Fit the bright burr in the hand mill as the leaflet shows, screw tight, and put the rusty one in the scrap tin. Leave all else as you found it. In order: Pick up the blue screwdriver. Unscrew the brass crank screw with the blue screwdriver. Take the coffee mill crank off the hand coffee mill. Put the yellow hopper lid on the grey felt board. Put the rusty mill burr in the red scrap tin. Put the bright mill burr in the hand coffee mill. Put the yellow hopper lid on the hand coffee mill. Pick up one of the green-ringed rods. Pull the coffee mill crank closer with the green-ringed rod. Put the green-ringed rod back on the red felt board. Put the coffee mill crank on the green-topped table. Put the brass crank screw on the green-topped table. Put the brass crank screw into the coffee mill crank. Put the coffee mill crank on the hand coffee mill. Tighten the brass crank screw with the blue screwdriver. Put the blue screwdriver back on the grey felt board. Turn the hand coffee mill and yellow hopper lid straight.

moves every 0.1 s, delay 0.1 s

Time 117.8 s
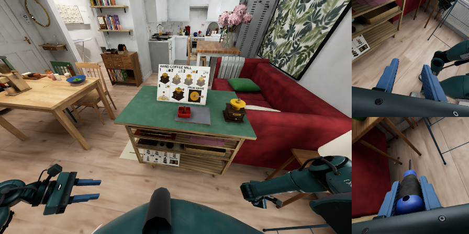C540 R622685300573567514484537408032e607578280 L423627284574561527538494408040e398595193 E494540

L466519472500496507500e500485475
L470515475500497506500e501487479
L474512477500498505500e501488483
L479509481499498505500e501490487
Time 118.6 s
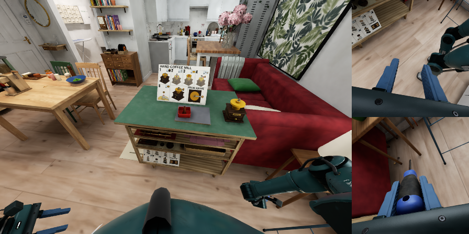C540 R622685300573567514484537408032e607578280 L403637266563571531544500410040e398587181 E494540

hold
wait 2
R500501500 L500501500
R500503500e500504500 L500504500e500503500
R500507500e500508500 L500507500e500507500
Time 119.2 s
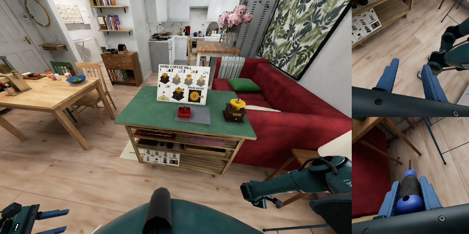C540 R622686300573567514484537408032e607579280 L403638266563571531544500410040e398587181 E494540

R500510500e501511500 L500510500e500511500
R500513500e501514500 L500513500e500514500
R500516500e501517500 L500517500e500517500
R500519500e500520500 L500520500e500519500
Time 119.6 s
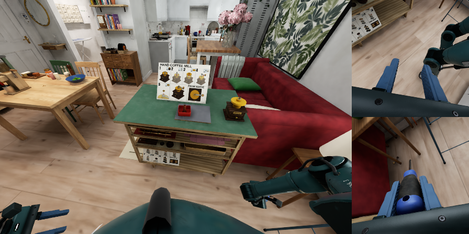C540 R622685300573567514484537408032e607580280 L403638266563571531544500410040e398588181 E494540

R500523500e498522500 L499523500e500521500
R500526500e497525500 L499525500e500522501
R500525500e497525500 L500525500e501522501
R500522500e499522500 L501522500e501521500
